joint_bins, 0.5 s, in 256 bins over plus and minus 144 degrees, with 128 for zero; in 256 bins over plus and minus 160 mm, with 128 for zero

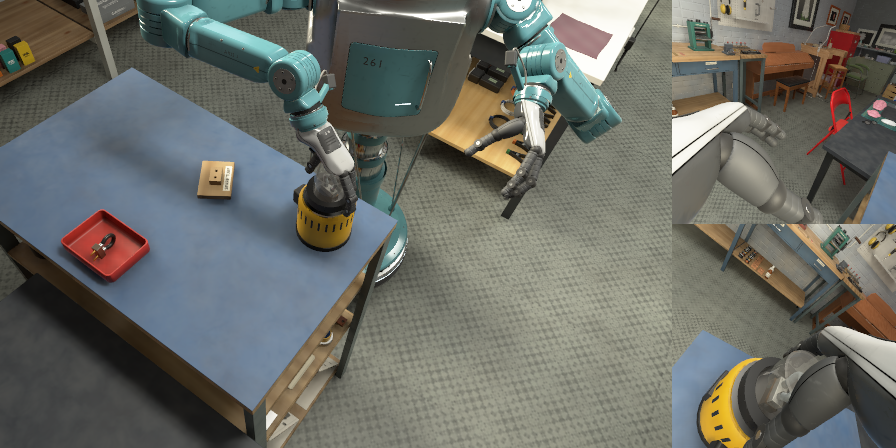R joints 108 48 -93 112 83 -58 25, 500 -127 133, -2 -2 -100, 73 68 -3, 96, tips 15 -12 123, 21 104 125, 4 106 125. L joints 56 45 -30 138 40 -90 107, 499 151 216, 38 -67 -64, -87 -50 0, 90, tips 15 6 124, 21 -99 126, 4 -99 126. Torso joints 289. Base. Camera 1117 -178 851, -60 7 -80, -2 99 10

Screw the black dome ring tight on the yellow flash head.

121 120 137 106 156 112 64 255 128 128 128 128 128 128 128 128 128 128 128 128 128 128 128 128 238 128 128 128 128 128 128 128 128 128 128 128 128 128
